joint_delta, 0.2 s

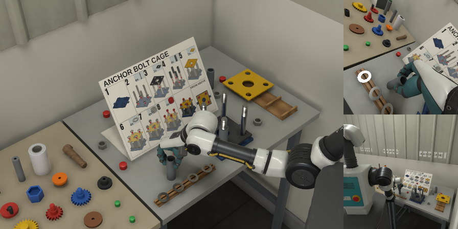R joints 25 -2 71 -8 -60 9, 590 -227 76, 0 0 -100, 99 -13 0, 23, tips 17 30 125, 22 69 126, 3 68 126, -10 41 66, -22 39 60. Torso joints 456. Base. Camera 193 784 1237, 27 -70 -66, -94 -34 -2

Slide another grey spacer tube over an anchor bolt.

R500500500500501500485t500515495i499492498m501490496r500500500l501500500 B500500500
